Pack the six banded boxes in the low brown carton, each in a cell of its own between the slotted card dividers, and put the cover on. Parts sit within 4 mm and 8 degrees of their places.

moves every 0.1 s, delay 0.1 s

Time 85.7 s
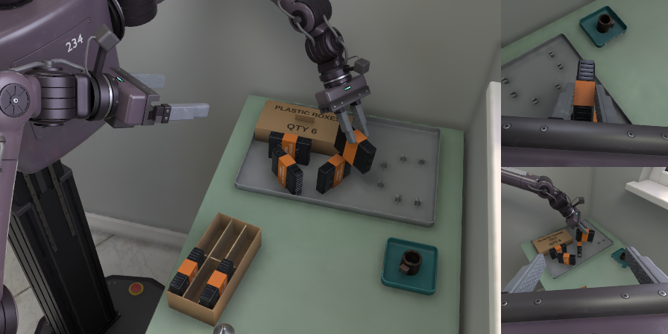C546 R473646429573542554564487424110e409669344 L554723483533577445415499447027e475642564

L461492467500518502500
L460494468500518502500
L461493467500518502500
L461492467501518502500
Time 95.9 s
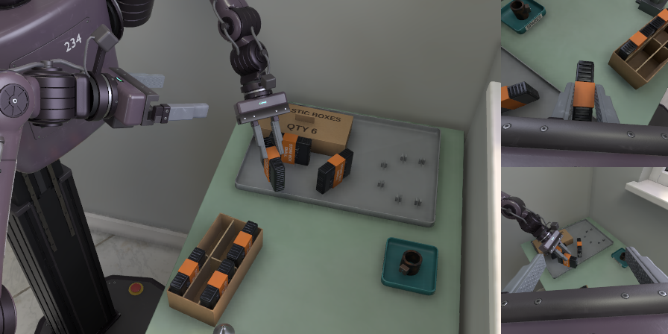C546 R473646429573542554564487424110e409669344 L508728475520573434403504476027e459631570

L471490468502518498500
L470490468502518498500
L470490469503517498500
L470490469503517498500
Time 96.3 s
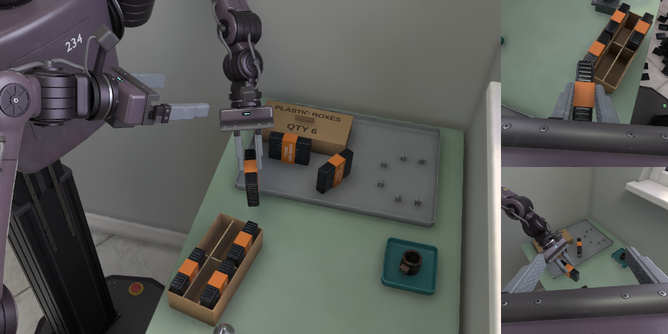C546 R473646429573542554564487424110e409669344 L495724460504575434400508503027e468634567

L471490469502518498500
L471490469502518499500
L472492469502517498500
L473494471502516498500
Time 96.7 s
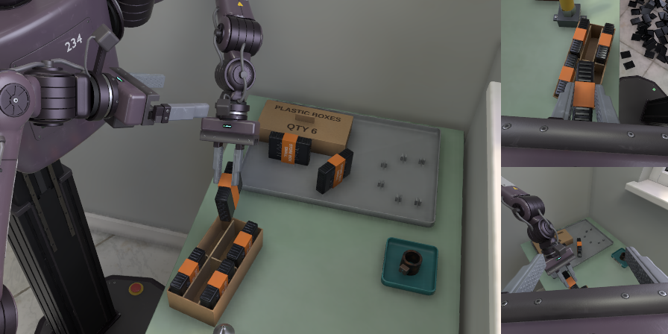C546 R473646429573542554564487424110e409669344 L483720447488577438405510531027e482640560

L478500477502513499500
L484505485501509499500
L491504493
L497501499500501500500
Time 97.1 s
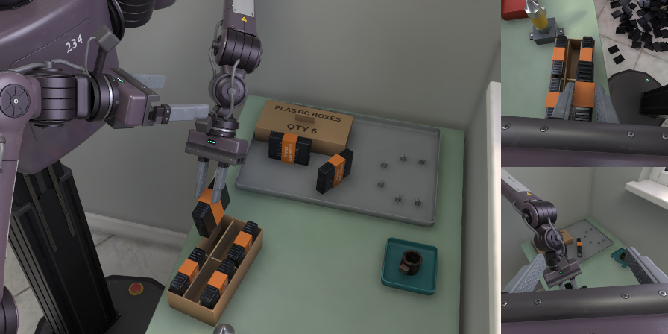C546 R473646429573542554564487424110e410669344 L476721439481579441411510544027e492645552

hold
L499499500
L499501499500500499500
L501508499501500499500
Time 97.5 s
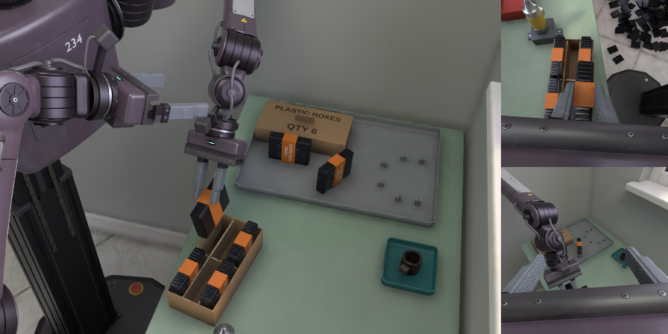C546 R473646429573542554564487424110e410669344 L476721439480579441411511544027e492645552

L502515499
L501517499
L500515500
L499511501
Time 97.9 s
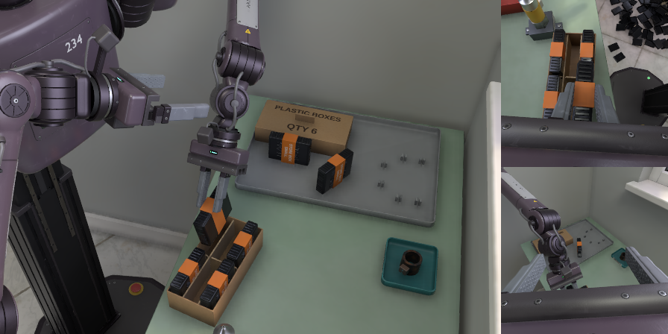C546 R473646429573542554564487424110e410669344 L477728439480579442411510544027e494647550

L498508501
L496505501
L495503501
L496502500501500500500e504500495
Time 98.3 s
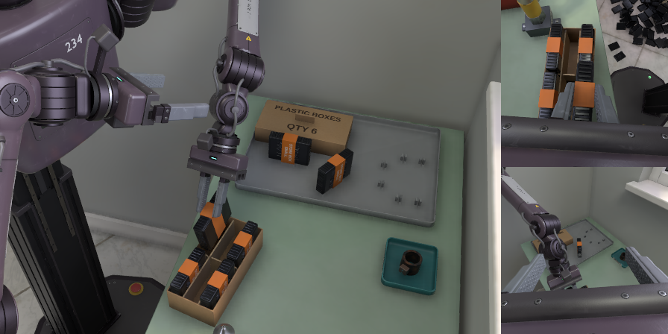C546 R473646429573542554564487424110e410669344 L477731439481579442411510544027e494648549

L498503499e505500495
L500503497501500502500e506502493
L500503496502499504500
L501502497501499504500
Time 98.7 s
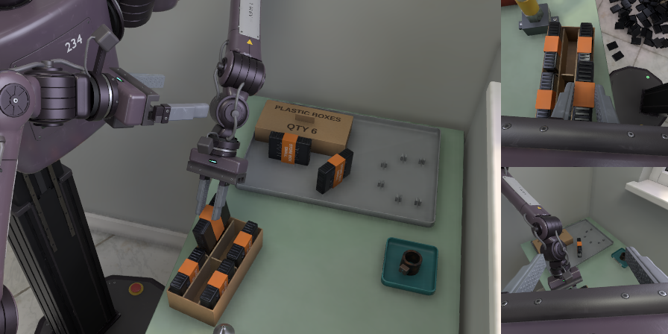C546 R473646429573542554564487424110e410669344 L477733438478580444410506544027e497649547

L502502498500500505500
L502504500498500505500
L502507503496500505500
L502512504495500504500
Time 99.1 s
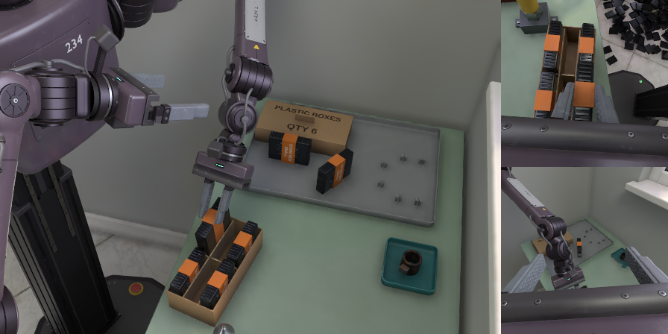C546 R473646429573542554564487424110e410669344 L478735438472576442410501544027e497649547

L501516504495499503500
L500518503496500502500
L499518501498500501500
L499514500499500500500
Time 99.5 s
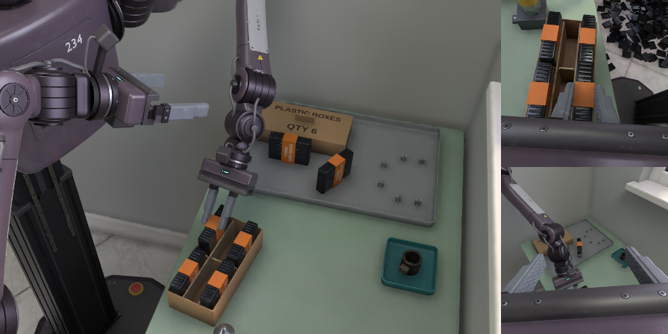C546 R473646429573542554564487424110e410669344 L479743440470572437410500543027e497652546

L499509500
hold
L498500500
hold
hold
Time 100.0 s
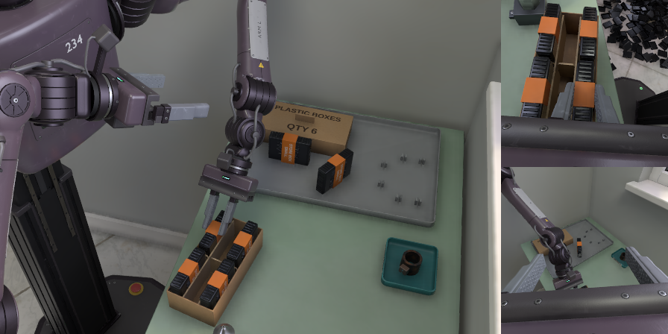C546 R473646429573542554564487424110e410669344 L479746439470571437410500543027e497653546

L499500500500500500510
L499500500500500500505
hold
hold
hold
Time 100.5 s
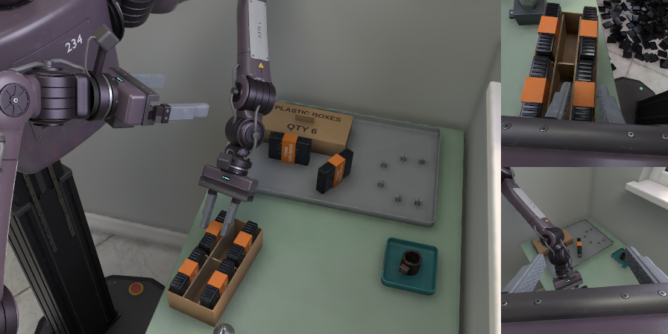C546 R473646429573542554564487424110e410669344 L479746440470571437410500543033e497653546

hold
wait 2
L499484500
L501469501500498500508
L510472503500492500500
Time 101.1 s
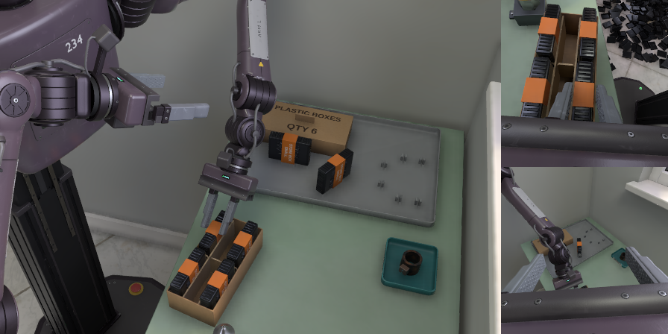C546 R473646429573542554564487424110e410669344 L479741440470571436410500543032e495650548

L519482505500486500500
L524490506500482500500
L525497506500481500500
L525500506500482500500
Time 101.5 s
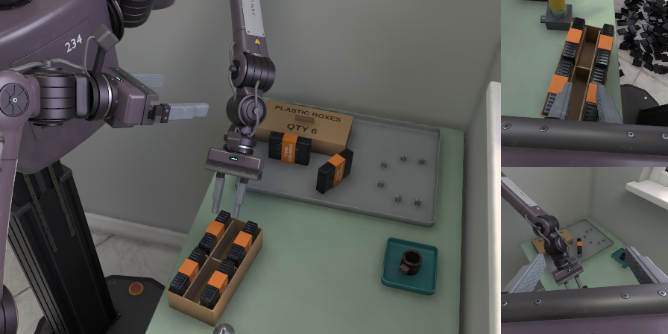C546 R472646429573542554564487424110e410669344 L488734442485571432402500522040e489645554

L525500506500482500500
L525499507500481499500
L524499508500481499500
L523499508500482500500
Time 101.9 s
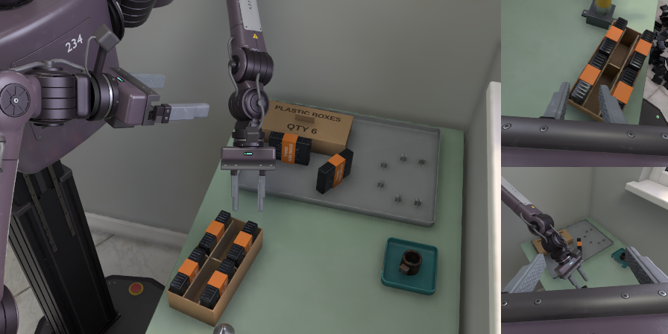C546 R473646429573542554564487424110e410669344 L500734445505571430400500493040e486643557

L523499508500482500500
L523500509500482499500
L521500510500482499500
L519499510500481499500
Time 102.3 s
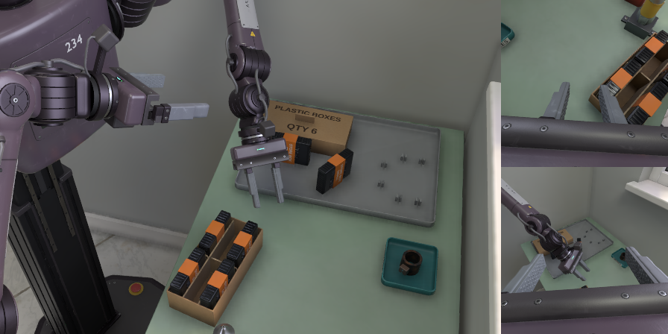C546 R473646429573542554564487424110e410669344 L511735449524571434406500466040e485642558

L518499510500481500500
L517499510500482500500
L517499510500482499500
L516499511500482499500
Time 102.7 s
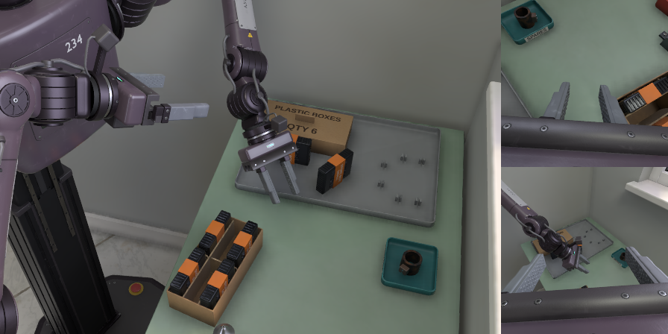C546 R473646429573542554564487424110e410669344 L519734454542571444420500441040e485643558

L515499512500482500500
L514499512500481500500
L513499512500481499500
L512499512500482499500
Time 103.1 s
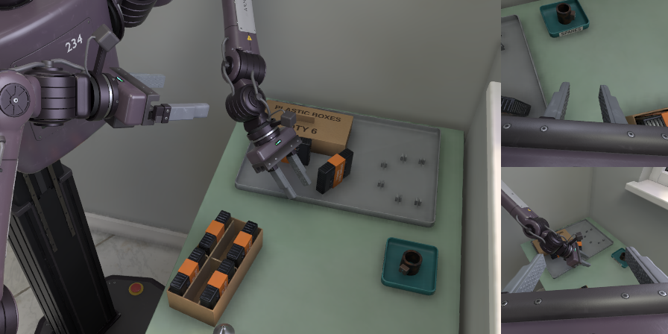C546 R473646429573542554564487424110e410669344 L527734459556571458440500420040e487644556

L511499513500482500500
L510500513500482500500
L510499513500482500500
L510499514501481500500
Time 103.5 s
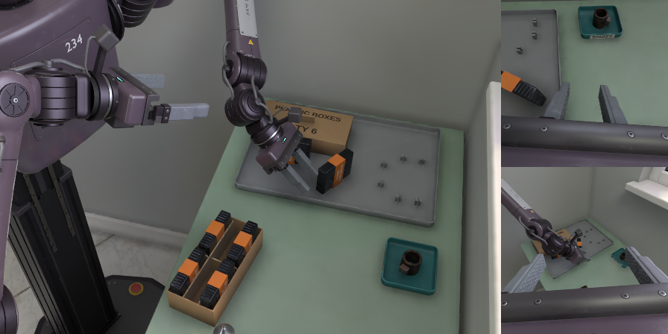C546 R473646429573542554564487424110e410669344 L532735465566571475464500407040e489646554

L508500514501481500500e514506487
L507500513500482500500
L508499514500482500500
L506500515500482500500
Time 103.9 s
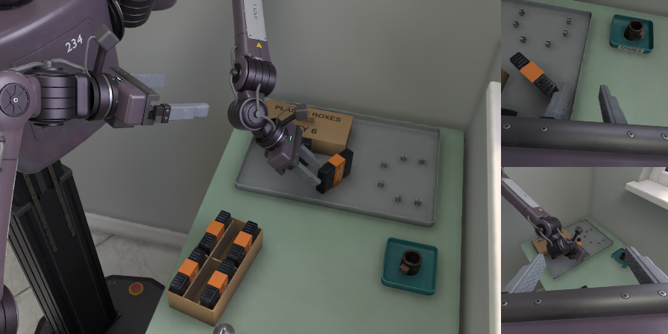C546 R473646429573542554564487424110e410669344 L536735471570571494491501400040e495649548

L506500514500482500500
L504500510500487500500
L502500506501492500500
L500500505501494500500
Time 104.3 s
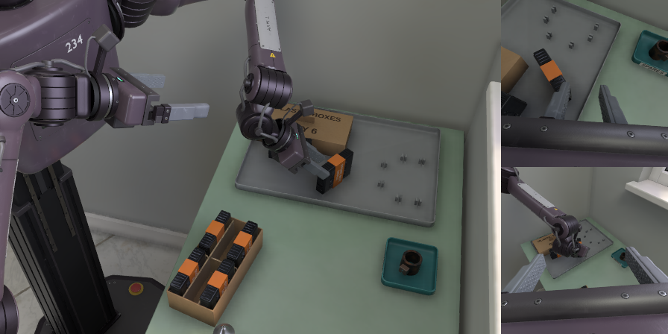C546 R473646429573542554564487424110e410669344 L539734476570571510513500401040e501656540

L500500504500495500500
L500500504500496500500
L499500502500496500500
L496502497499497501500e510495484
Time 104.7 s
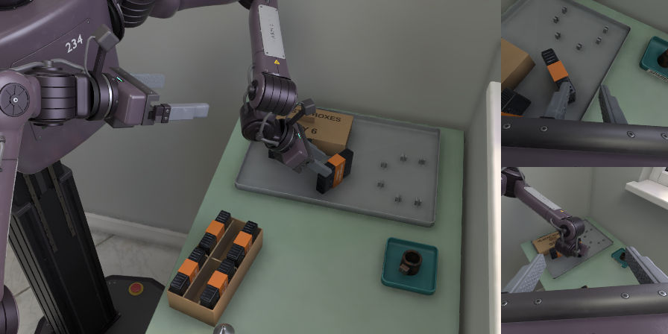C546 R473646429573542554564487424110e410669344 L540735478569571515520500402040e502659536

L497502498500497501500e518479477
L502498505501495500500e520467473
L504497510501492499500e520463469
L504498511501490499500e516469466
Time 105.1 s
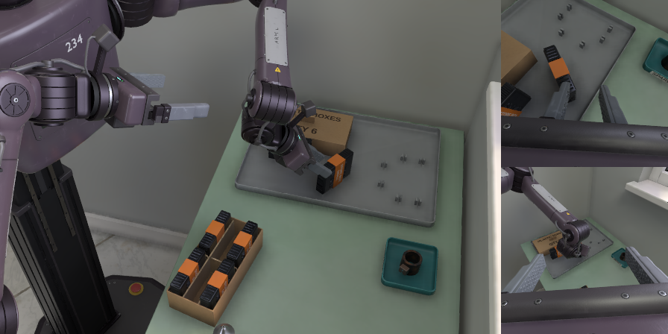C546 R473646429573542554564487424110e410669344 L540735478568571519527500404040e510646525

L503498510501489500500e512476469
L503499510500488500500e508480472
L504500512500485500500e507483471
L505501514500482500500e505489474
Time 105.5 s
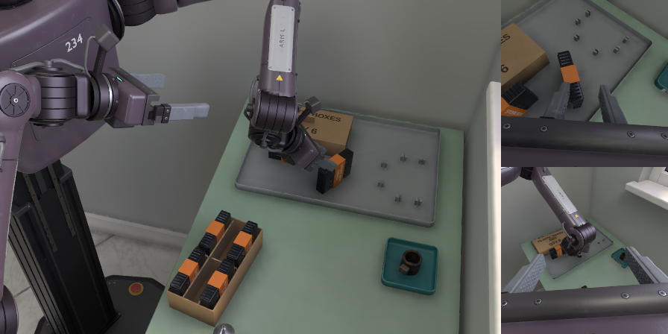C546 R473647429573542554564487424110e410669344 L543735483564571531543500410040e514637513

L505502513500482500500e504493475
L504504512500484500500e503498480
L502506509500487500500
L500506506500492500500
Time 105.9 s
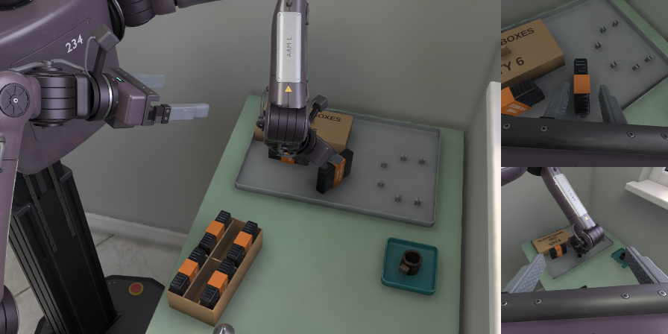C546 R473646429573542554564487424110e410669344 L545737489554571546565500424040e515635506

L499503503
hold
L498499499500500500500
hold
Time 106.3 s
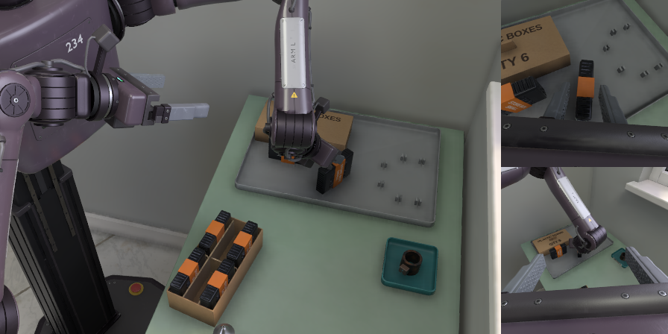C546 R473646429573542554564487424110e410669344 L546738490551571549569500427040e515636505

hold
L506505504
L511510508
L509510508500501500500
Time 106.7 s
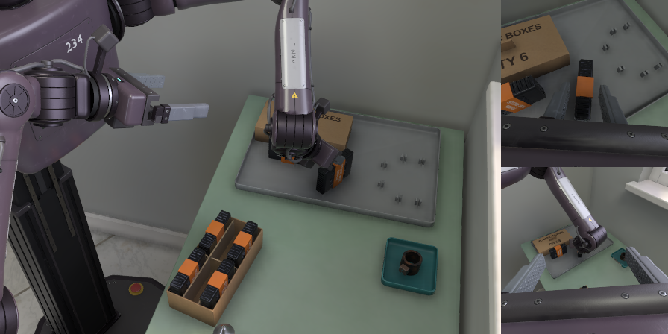C546 R472646429573542554564487424110e410669344 L547740491551571549569500428040e515637506

L504507504500501500496
L501504502
L499503501
hold
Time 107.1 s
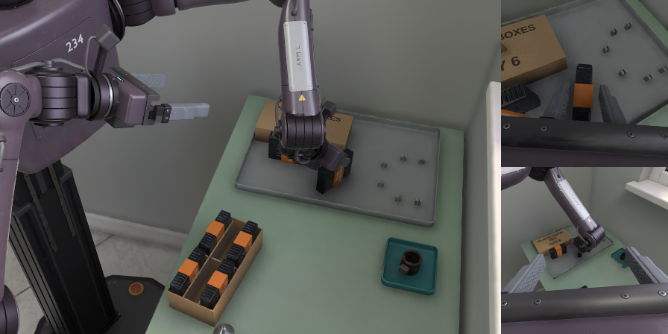C546 R473646429573542554564487424110e410669344 L550743493552571549568500427037e515638506

L499500500500500500496
L499499500
L498499500500500500496
hold
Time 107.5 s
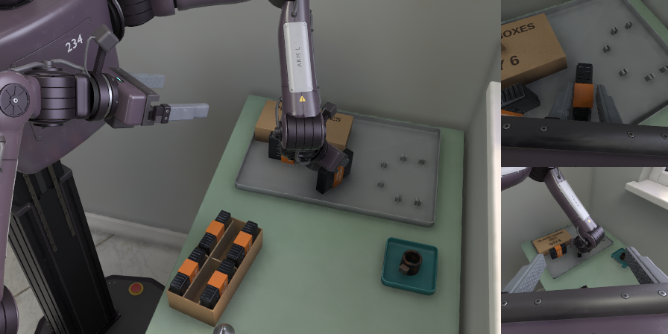C546 R473646429573542554564487424110e410669344 L550744493551571548568500427028e515638506

L499498500500500500496
hold
L499499500500500500496
hold
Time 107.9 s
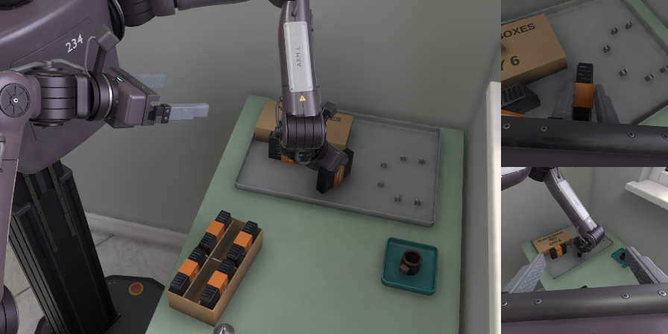C546 R473646429573542554564487424110e410669344 L550744493551571548568501427027e515638507

L498496500
L498483500
L498470499500501499500
L497467493500507499500e497481509
L496471487500514499500
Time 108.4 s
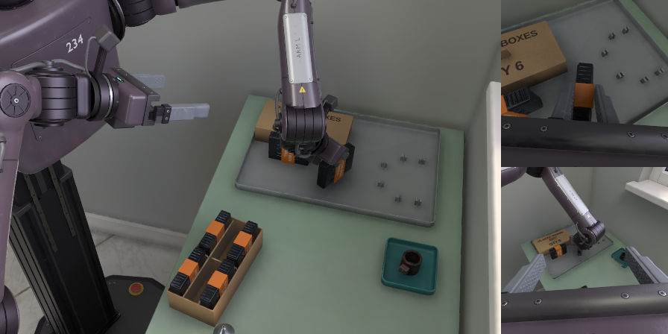C546 R473646429573542554564487424110e410669344 L550735492553571547567500425027e514632511

L495481485500517498500
L494490484500518498500
L495494483501518498500
L495496482500518498500e497501512
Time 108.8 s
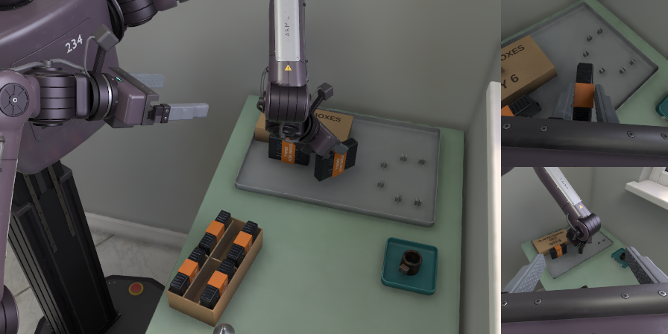C546 R472646429573542554564487424110e410669344 L548728485565569532545499411027e513629516

L494496482500518498500e493508525
L493496483500518498500e490513532
L493496484500518498500e486514538
L493496483500519499500e480512543
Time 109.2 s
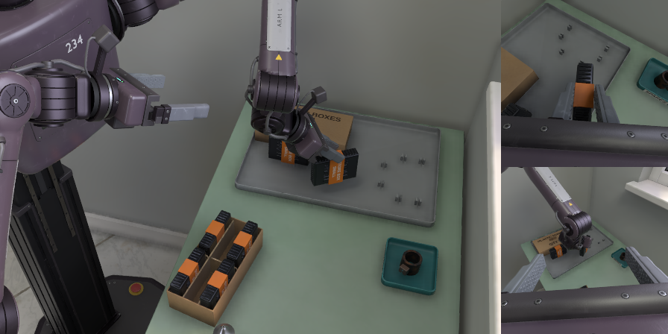C546 R473646429573542554564487424110e409669344 L546727477573568513518499402027e509634529

L493496483500519499500e475508543
L492495482499519498500e474505541
L492495482499518498500e472509536
L492495483499516499500e474516531
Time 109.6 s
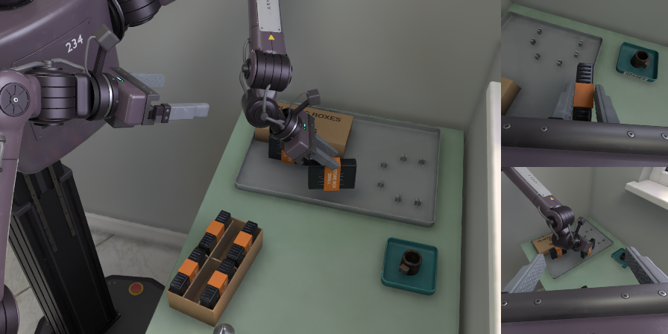C546 R473646429573542554564487424110e410669344 L543726470575566492491499400027e497638547

L492495484499517499500e477515523
L491495482499518498500e481511518
L490495482499519497500
L489496483500519498500
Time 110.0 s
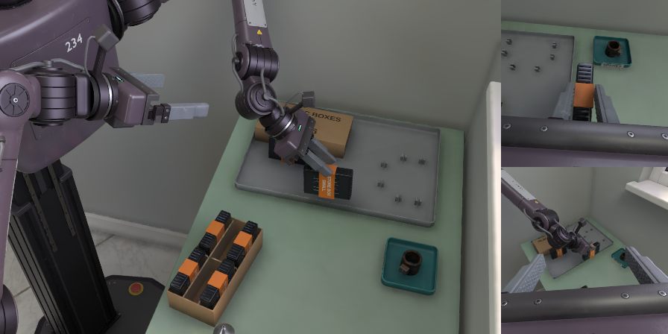C546 R473646429573542554564487424110e409669344 L540724463572564473466499406027e488643556

L488496483500519498500
L487496483500519498500e494500506
L487495484500519498500e496499504
L486496485500518499500e497498503
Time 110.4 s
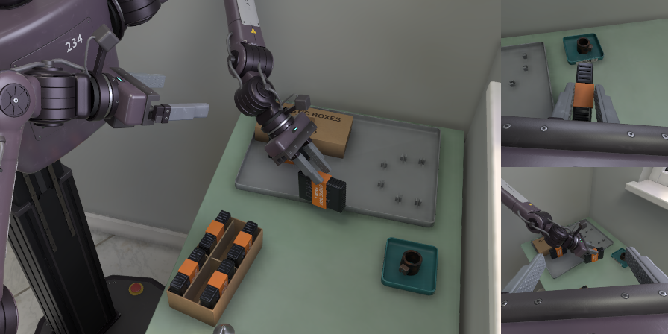C546 R473646429573542554564487424110e409669344 L535722455563562453440500420027e484644559

Re500501500 L484497485500518499500e499497501
L484496485500519498500
L482496485500519498500
L483494485500518498500
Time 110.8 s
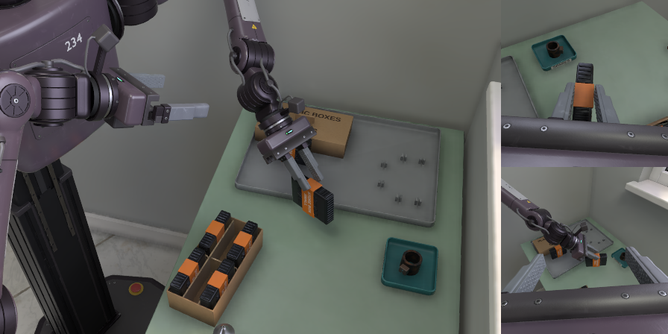C546 R473646429573542554564487424110e409669344 L529721449548561437420502440027e482643560

L481496486500518499500
L480496487500518499500
L479496488500518498500
L478496488500519498500
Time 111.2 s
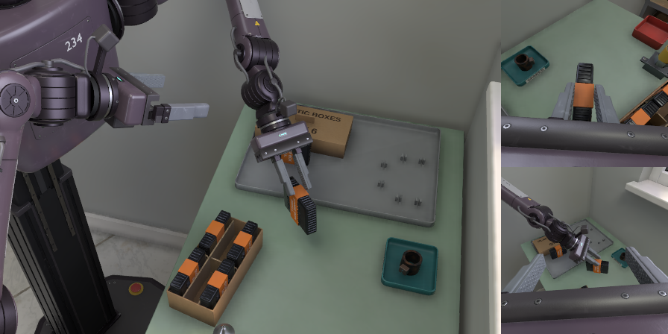C546 R473646429573542554564487424110e409669344 L521719443530560426407504465027e483643560

L476496488500519499500
L475496488500518499500
L475496488500518498500
L474496489500518498500
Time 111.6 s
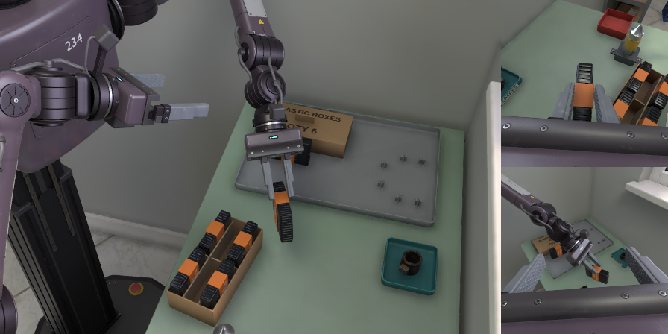C546 R473646429573542554564487424110e409669344 L511718437510560420400506493027e485643558

L474496489500518498500
L474496490500518498500
L474498490500518499500
L475499490500518499500
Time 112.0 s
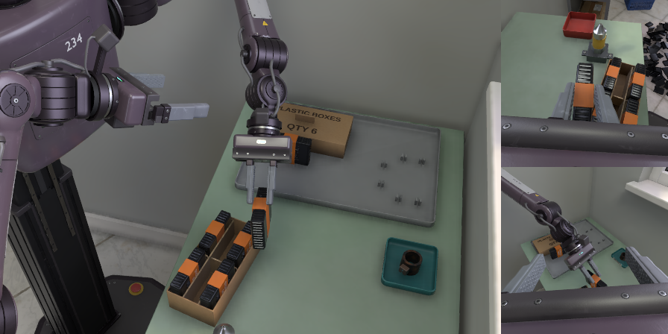C546 R473646429573542554564487424110e409669344 L500717433489560421403509520027e491642553

L479502492500516498500
L483507494500512499500
L489507497500507500500
hold
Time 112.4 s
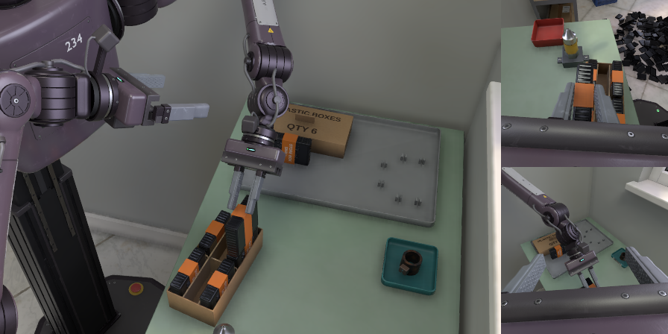C546 R473646429573542554564487424110e409669344 L492719429473560425409510541027e496643548

L498499500
hold
hold
L493499494
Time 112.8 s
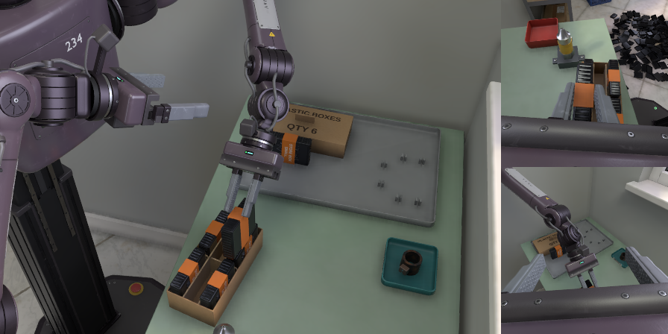C546 R472646429573542554564487424110e409669344 L492719429472560425410510542027e496643548

L483500485
L473500477
L467500472501500499500
L468499473
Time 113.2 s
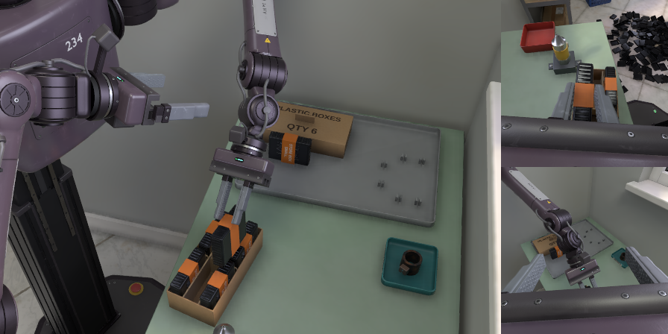C546 R473646429573542554564487424110e409669344 L484720422472560425410510542027e502644540

L472499477
L481503485
L492510495
L498514500
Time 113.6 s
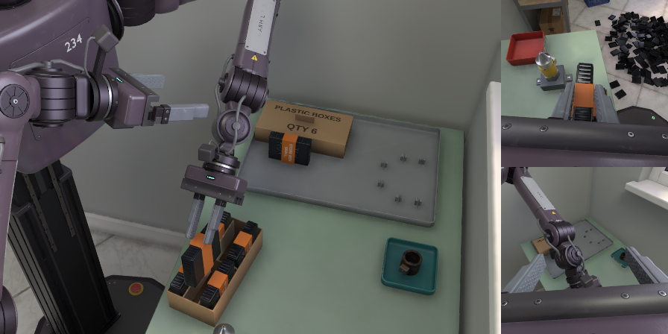C546 R472646429573542554564487424110e409669344 L474721413473561426410511542027e507647532

L499515501
L499514501
L499510500
L499506501
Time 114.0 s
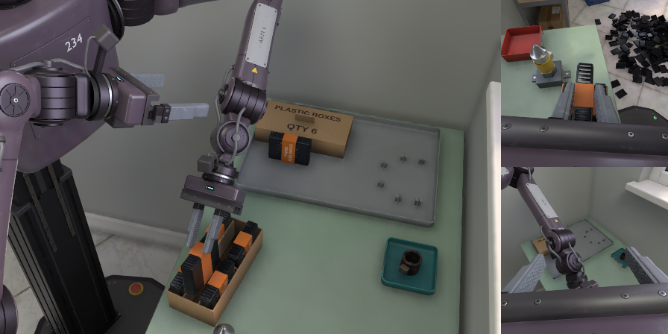C546 R473646429573542554564487424110e409669344 L474727413472561426410511542027e508649530

L497503501
L497502502e502498496
L497503502e502499496
L500502501500501501500
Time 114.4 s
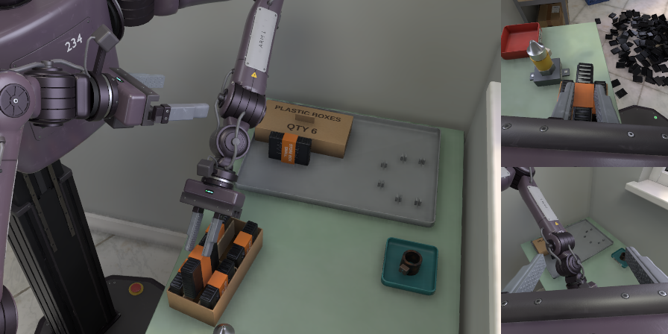C546 R472646429573542554564487424110e410669344 L473729414473561426410511542027e508649529

L503502502501501503500
L504502501502500503500
L503503499504500503500
L501504497505501503500
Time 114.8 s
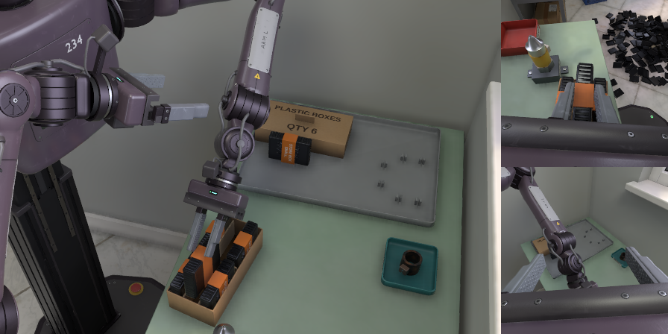C546 R473646429573542554564487424110e410669344 L475731414470561427410506543027e509649528

L500506496507501502500
L499510495507500500500
L498515495506500498500
L497517497504500497500
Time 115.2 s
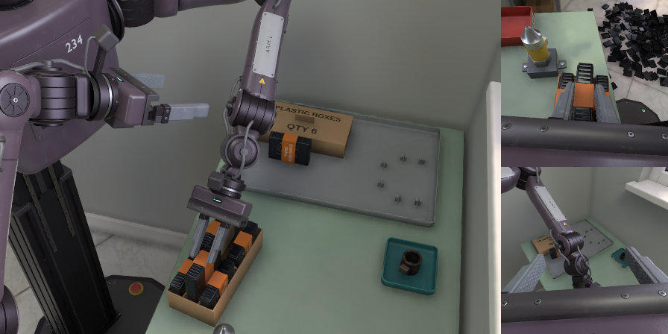C546 R473646429573542554564487424110e410669344 L475735412468568434410500544027e511650521

L497516498503500498500
L498513500
L499508500
hold
